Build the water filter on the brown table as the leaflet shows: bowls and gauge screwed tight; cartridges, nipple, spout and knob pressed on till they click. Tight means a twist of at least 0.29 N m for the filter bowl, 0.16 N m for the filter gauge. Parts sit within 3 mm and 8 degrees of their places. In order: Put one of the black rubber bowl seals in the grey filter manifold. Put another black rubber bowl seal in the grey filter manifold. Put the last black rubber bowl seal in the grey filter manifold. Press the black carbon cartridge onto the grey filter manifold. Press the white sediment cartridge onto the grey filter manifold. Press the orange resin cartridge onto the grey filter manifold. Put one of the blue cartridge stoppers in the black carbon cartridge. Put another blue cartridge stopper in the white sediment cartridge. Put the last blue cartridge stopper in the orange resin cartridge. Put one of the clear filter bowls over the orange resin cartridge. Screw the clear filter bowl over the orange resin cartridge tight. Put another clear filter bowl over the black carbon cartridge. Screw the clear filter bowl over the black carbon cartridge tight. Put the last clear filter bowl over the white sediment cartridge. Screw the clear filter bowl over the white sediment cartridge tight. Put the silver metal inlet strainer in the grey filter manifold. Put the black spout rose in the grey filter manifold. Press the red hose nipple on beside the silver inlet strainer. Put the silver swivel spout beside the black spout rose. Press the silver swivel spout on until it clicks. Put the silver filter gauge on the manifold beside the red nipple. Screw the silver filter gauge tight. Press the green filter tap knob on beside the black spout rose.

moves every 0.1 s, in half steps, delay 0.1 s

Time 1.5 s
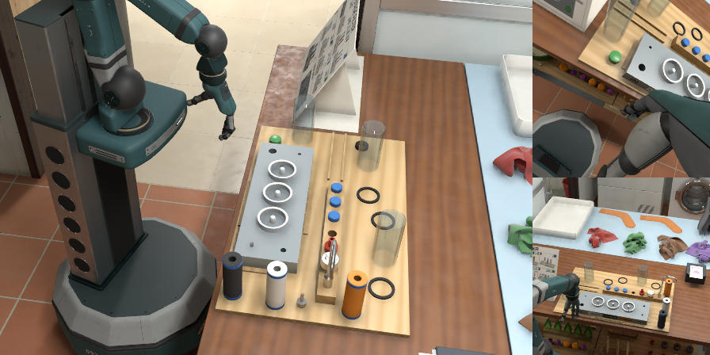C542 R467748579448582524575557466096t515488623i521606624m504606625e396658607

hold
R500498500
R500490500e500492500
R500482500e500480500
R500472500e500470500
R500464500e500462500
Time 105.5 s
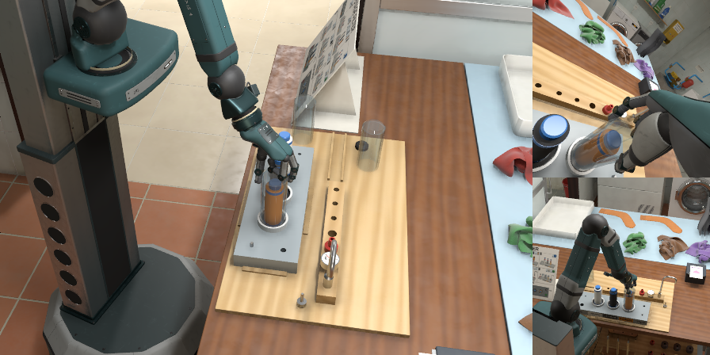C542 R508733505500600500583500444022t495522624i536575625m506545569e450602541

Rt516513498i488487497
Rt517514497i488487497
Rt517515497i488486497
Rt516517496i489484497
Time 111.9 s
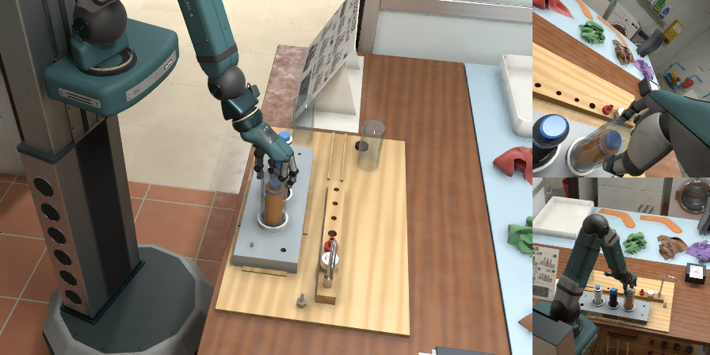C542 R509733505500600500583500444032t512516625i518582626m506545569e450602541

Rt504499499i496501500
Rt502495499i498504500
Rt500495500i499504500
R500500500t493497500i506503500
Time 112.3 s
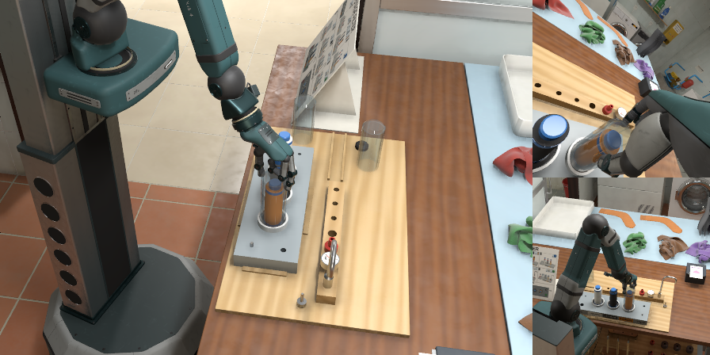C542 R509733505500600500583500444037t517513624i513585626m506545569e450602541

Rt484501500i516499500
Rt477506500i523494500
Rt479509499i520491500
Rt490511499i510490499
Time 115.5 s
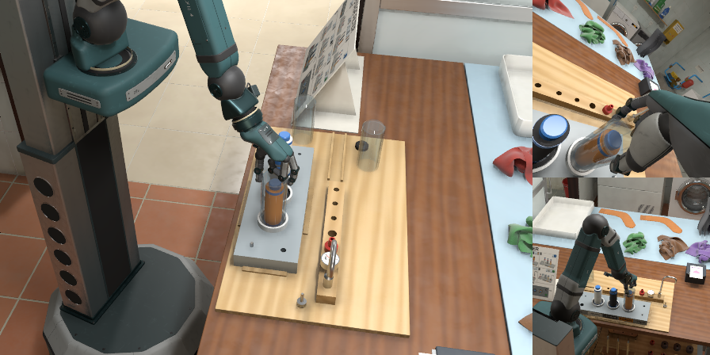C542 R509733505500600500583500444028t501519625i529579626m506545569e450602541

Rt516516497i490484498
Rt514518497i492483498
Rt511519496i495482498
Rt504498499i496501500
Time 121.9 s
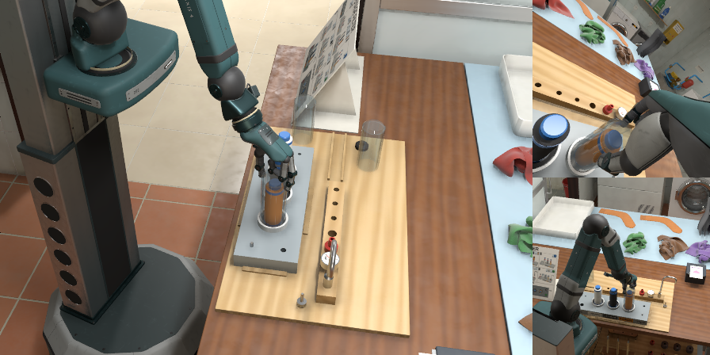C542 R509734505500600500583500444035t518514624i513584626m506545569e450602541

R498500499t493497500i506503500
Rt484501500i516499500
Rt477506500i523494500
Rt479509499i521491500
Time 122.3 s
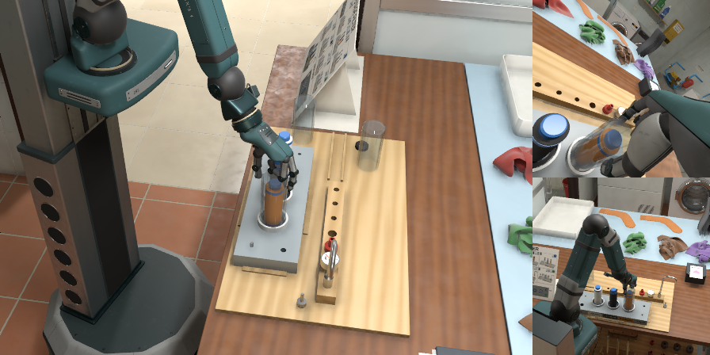C542 R508734505500600500583500444039t507512624i523586626m506545569e450602541

Rt490511499i510490499
Rt502516500i498486499
Rt510519501i491482498
Rt514514501i491485498
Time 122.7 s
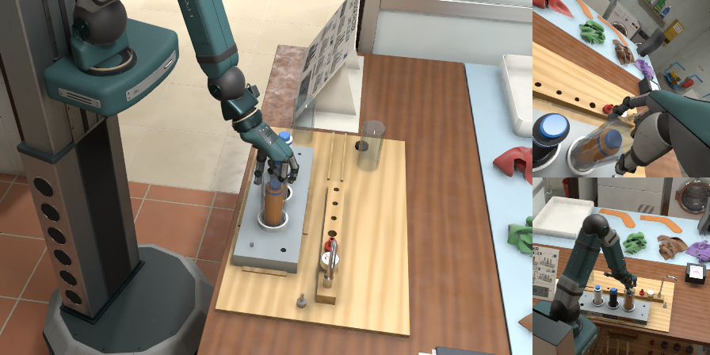C542 R508734505500600500583500444022t493523624i537575625m506545569e450602541

Rt514513501i491486498
Rt515512500i490486497
Rt515512499i489486497
Rt516513498i488486497
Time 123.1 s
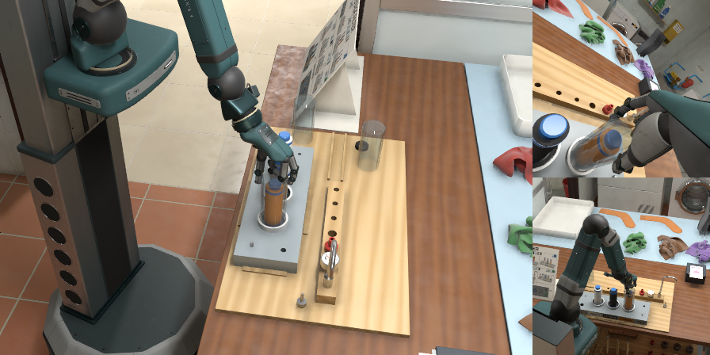C542 R508734505500600500583500444025t497521625i533577626m506545569e450602541

Rt517514497i488486497
Rt517516496i489484497
Rt516517496i491483497
Rt512519496i493482498
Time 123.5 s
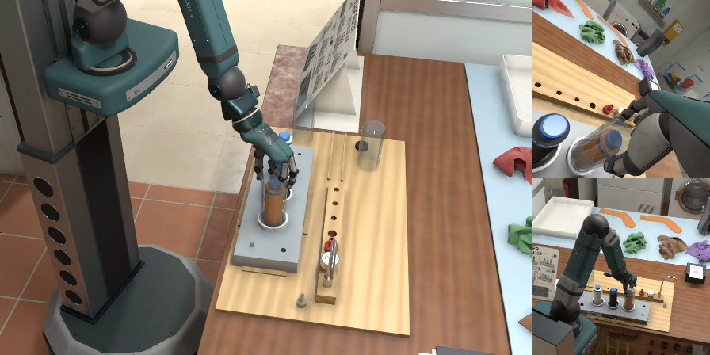C542 R509734505500600500583500444033t510516625i520582626m506545569e450602541

Rt505500500i494500500
Rt502497499i497503500
Rt500495500i499504500
R500500500t497496500i503503500
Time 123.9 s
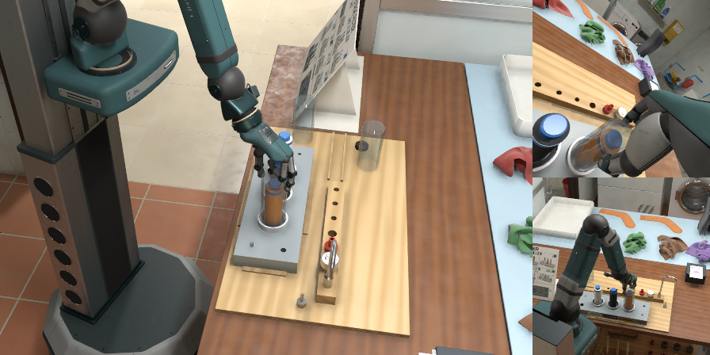C542 R508734505500600500583500444036t517514624i512585625m506545569e450602541

Rt488499500i512500500
Rt479504500i521496500
Rt477509499i522492500
Rt485510499i515491500
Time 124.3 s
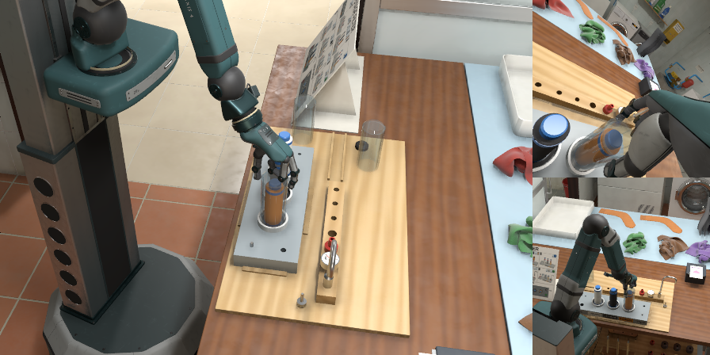C542 R508734505500600500583500444037t501512625i529584626m506545569e450602541

Rt498514500i503487499
Rt508517501i494483498
Rt511518500i491482497
Rt514513501i491486498
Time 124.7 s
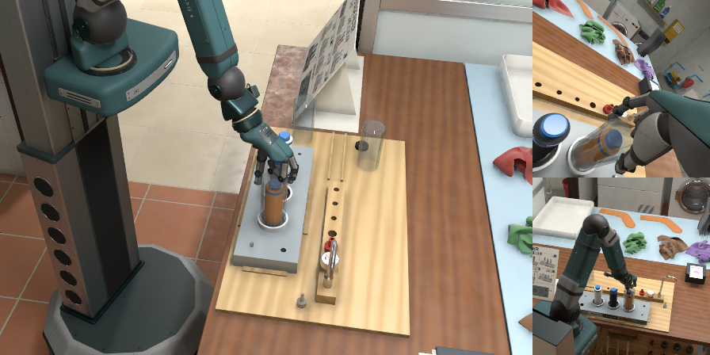C542 R508734505500600500583500444022t493523624i537575625m506545569e450602541

Rt514512501i490487498
Rt516512500i489487498
Rt516513498i488487497
Rt517514497i488486497
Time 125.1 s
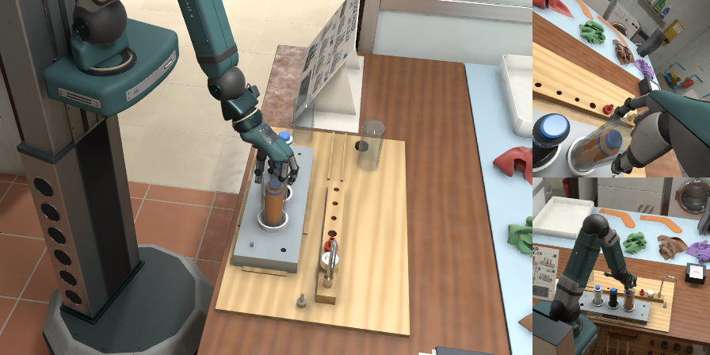C542 R509734505500600500583500444028t500519625i531578626m506545569e450602541

Rt517515497i488485497
Rt516517496i490484497
Rt514518496i492483497
Ri495482498
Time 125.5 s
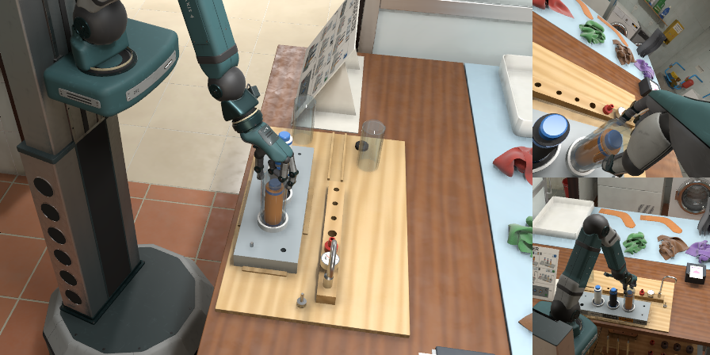C542 R509734505500600500583500444033t513516625i518582625m506545569e450602541

Rt503499499i496502500
Rt501495499i499504500
Rt498495500i501504500
Rt491497500i508502500
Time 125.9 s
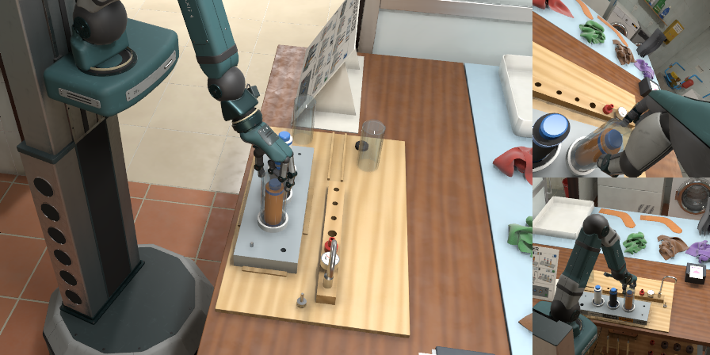C542 R508734505500600500583500444037t518513624i513585625m506545569e450602540

Rt481502500i517498500
Rt476507500i522493500
Rt481510499i518491500
Rt493512500i508489500
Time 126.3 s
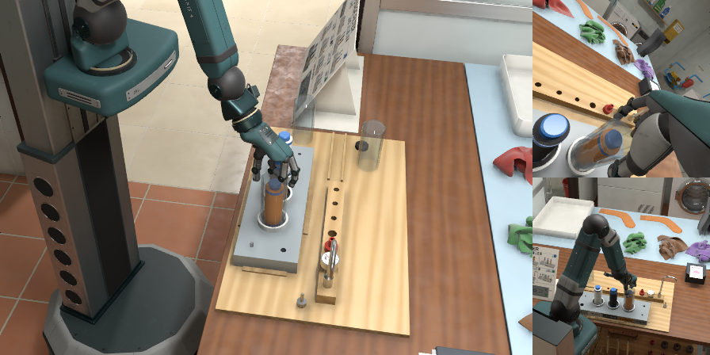C542 R508734505500600500583500444034t496514624i533582625m506545569e450602541

Rt504516501i497486499
Rt511518501i492483498
Rt514514501i491486497
Rt514513501
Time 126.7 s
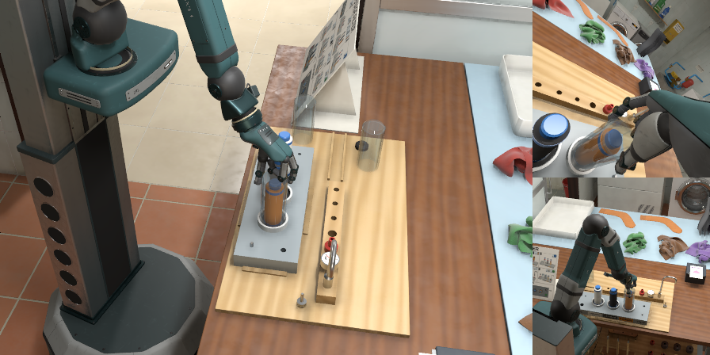C542 R508734505500600500583500444022t493523624i537575625m506545569e450602541

Rt515512500i490487497
Rt515513498i489487497
Rt516513497i488487497
Rt517514497i488486497
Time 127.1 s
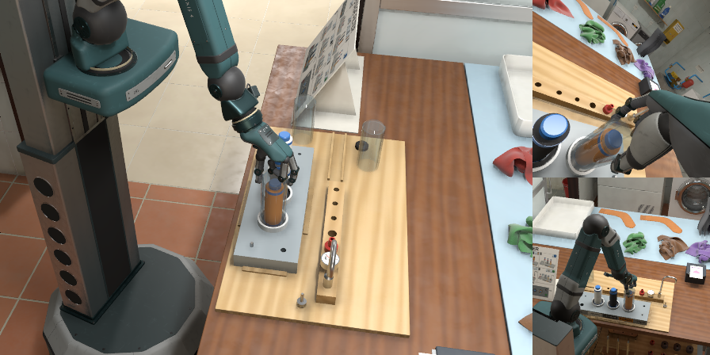C542 R508734505500600500583500444027t500520625i530578625m506545569e450602541

Rt516515497i489485498
Rt515517497i491483498
Rt512518496i494482498
Rt505499499i495500500
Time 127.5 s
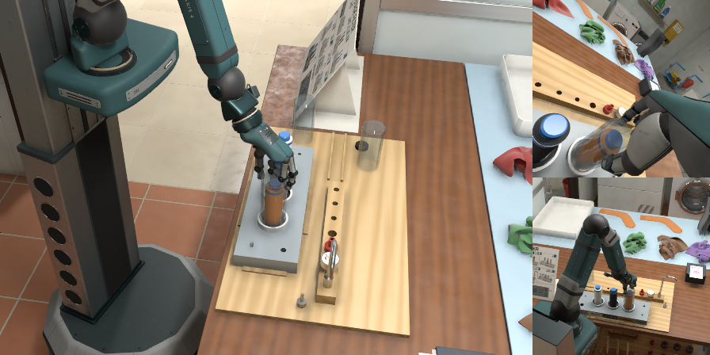C542 R508734505500600500583500444032t514516625i516582625m506545569e450602541

Rt502496499i498503500
Rt501495500i500504500
Rt495496500i505503500
Rt486500500i514500500
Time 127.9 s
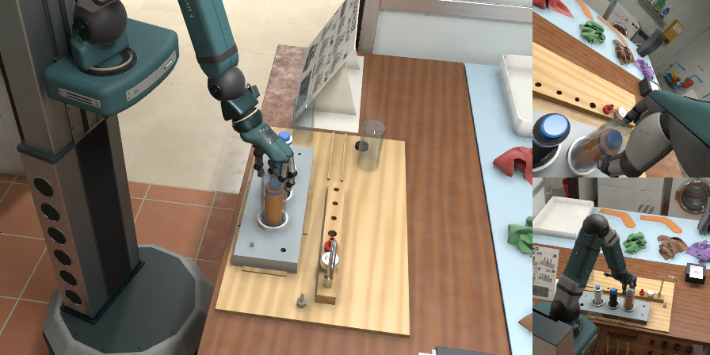C542 R508734505500600500583500444039t517511624i514586625m506545569e450602541

Rt477505500i521495500
Rt478509499i521492500
Rt487511499i512490500
Rt500514500i501487499
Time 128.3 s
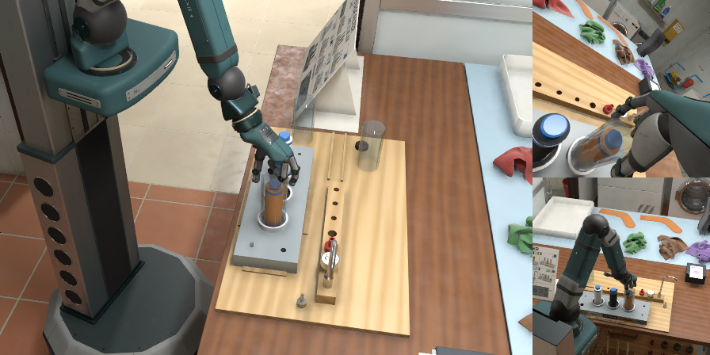C542 R508734505500600500583500444031t493516624i536580626m506545569e450602541

Rt509518501i493483498
Rt511518500i491483497
Rt514512501i491486498
Rt515512500i490487497
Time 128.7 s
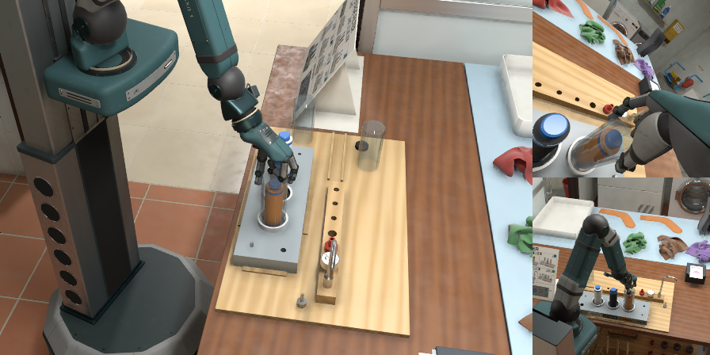C542 R508734505500600500583500444021t493524624i537575625m506545569e450602541

Rt516511499i489487497
Rt517512498i489487497
Rt517513497i489486497
Rt517515497i489485497
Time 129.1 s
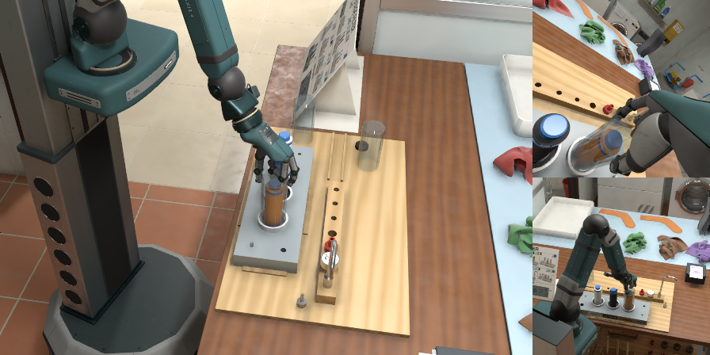C542 R509734505500600500583500444028t502518624i528579626m506545569e450602541

Rt516517497i490484498
Rt514518497i492483498
hold
Rt504497499i497502500
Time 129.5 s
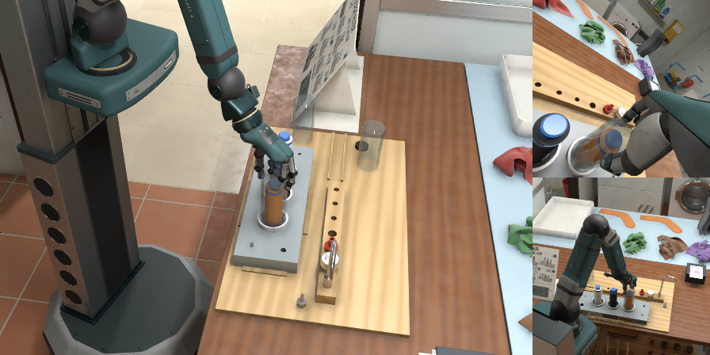C542 R508734505500600500583500444032t516516625i515582625m506545569e450602541

R500500500t501495499i498505500
Rt498495499i502504500
Rt489498500i510502500
Rt480502500i519497500
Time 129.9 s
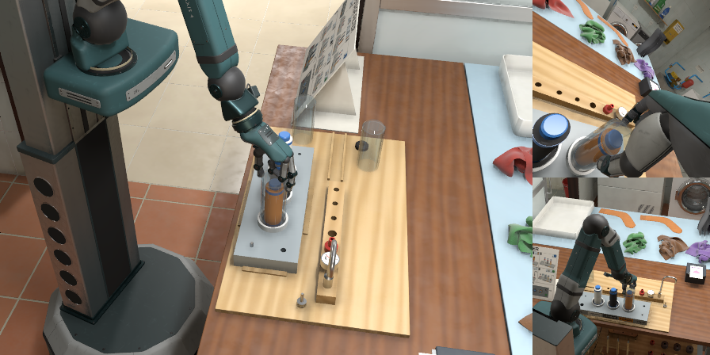C542 R508734505500600500583500444039t517512624i514586626m506545569e450602540

Rt477507500i523492500
Rt483510499i516491500
Rt495513500i505488500
Rt506517501i495485499
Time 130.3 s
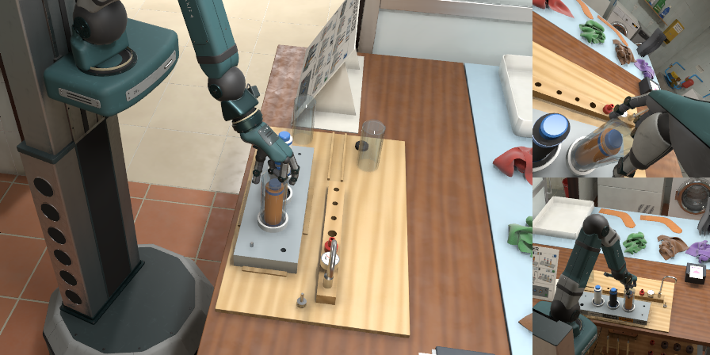C542 R508734505500600500583500444028t492518624i538578626m506545569e450602540

Rt511519500i491482497
Rt514514501i491486497
Rt515513500i491486497
Rt516512500i490487497
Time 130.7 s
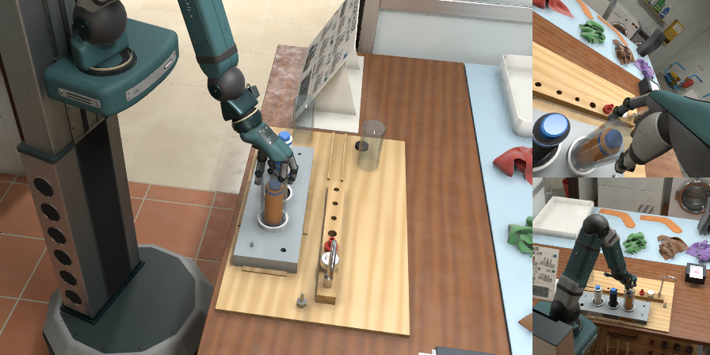C542 R508734505500600500583500444023t494522624i536575626m506545569e450602540

Rt516513499i489487497
Rt516513498i488487497
Rt517514497i488486497
Rt516516496i489484497
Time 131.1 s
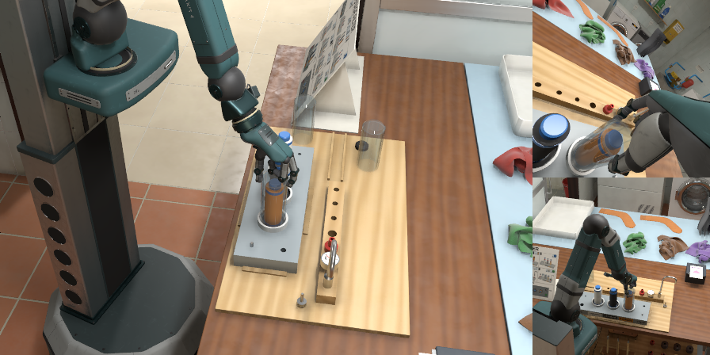C542 R509734505500600500583500444030t504518625i526580626m506545569e451602540

Rt515517496i492483498
Rt512518496i495482498
Rt504499499i496501500
Rt502496500i498504500
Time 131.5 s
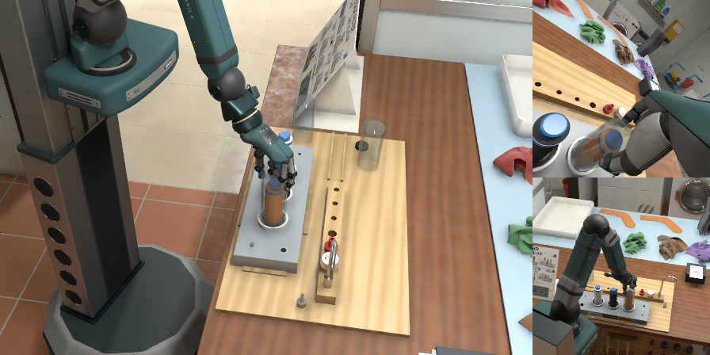C542 R508734505500600500583500444033t517516625i514582625m506545569e451602540

Rt500495500i500504500
Rt493497500i506503500
Rt483500500i515499500
Rt476506500i522494500
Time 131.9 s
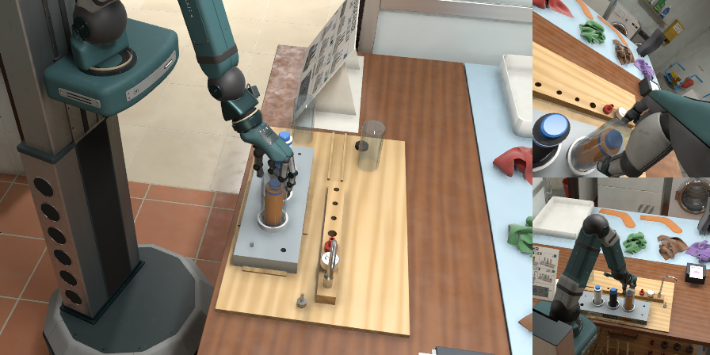C542 R508734505500600500583500444039t514511624i516586626m506545569e450602540

Rt479509499i521491500
Rt490511499i510490500
Rt503515500i499486499
Rt510519501i491483498
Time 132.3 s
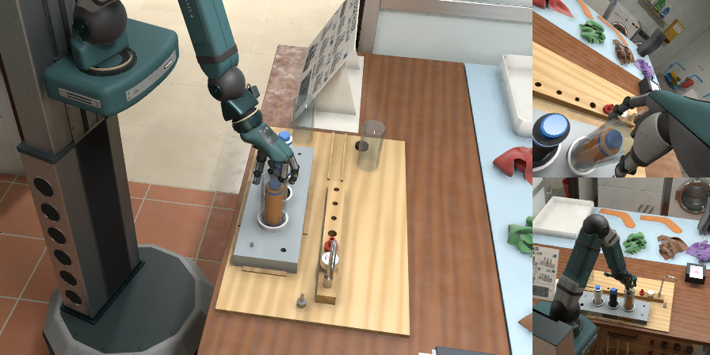C542 R508734505500600500583500444025t491520624i538576626m506545569e450602540

Rt514514501
Rt514513501i491486498
Rt515512500i491487497
R500502500t515512499i489487497
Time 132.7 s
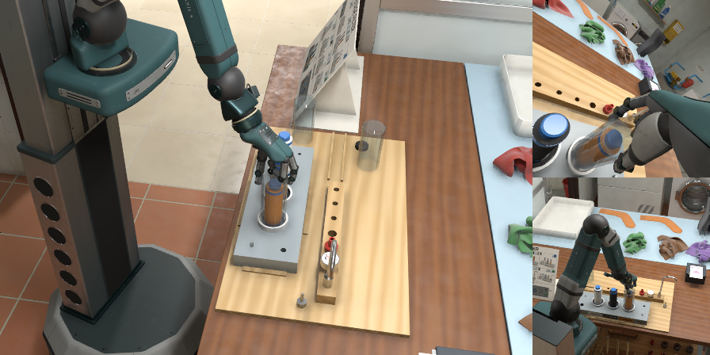C542 R508734505500600500583500444023t496522625i535576626m506545569e450602540

Rt516513498i488487497
Rt517514497i488486497
Rt517515497i489485497
Rt516517496i491483497
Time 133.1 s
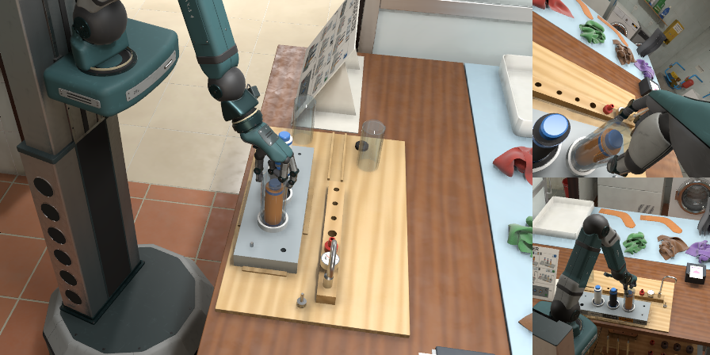C542 R509734505500600500583500444031t506517625i524581626m506545569e451602540

Rt513518496i493482498
Rt506499499i495500500
Rt503497499i497503500
Rt501495500i499504500
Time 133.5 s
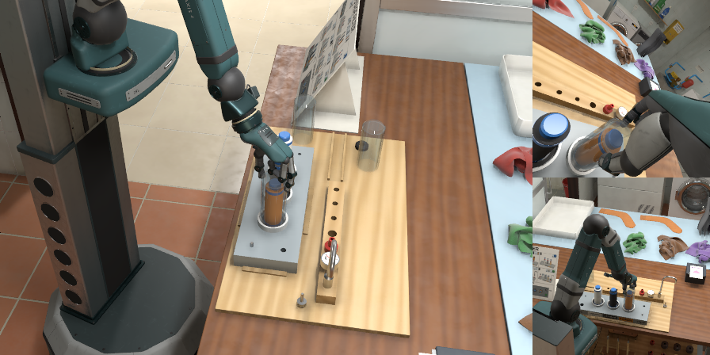C542 R508734505500600500583500444034t517515624i513583625m506545569e451602540

Rt497496500i503503500
Rt487499500i512501500
Rt479504500i521496500
Rt477508499i522492500
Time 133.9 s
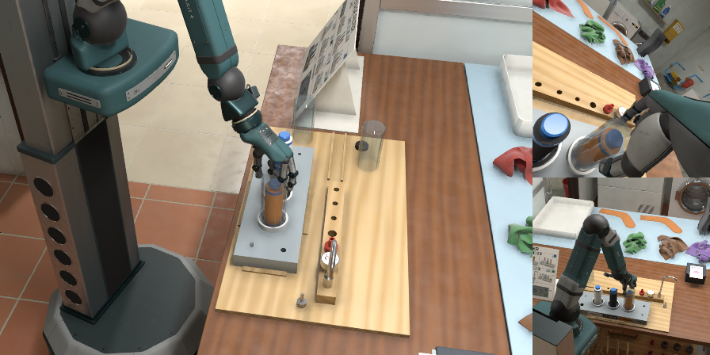C542 R508734505500600500583500444039t510511624i520586626m506545569e451602540

Rt485510499i514490500
Rt497513500i502487499
Rt508518501i494483498
Rt511518500i491483497
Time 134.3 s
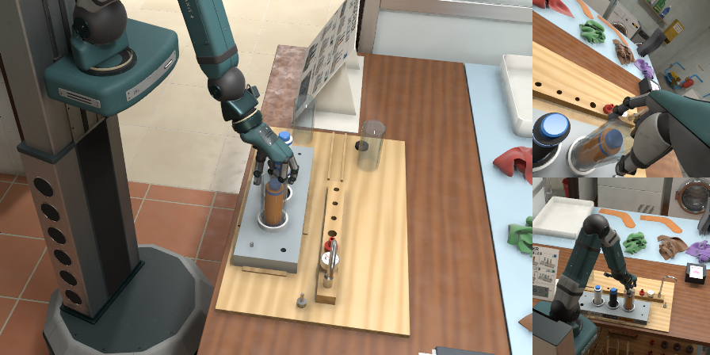C542 R508734505500600500583500444023t492522624i537575625m506545569e451602540

Rt514513501i492486498
Rt515512501i491486498
Rt516511500i490487498
Rt516512498i488487497
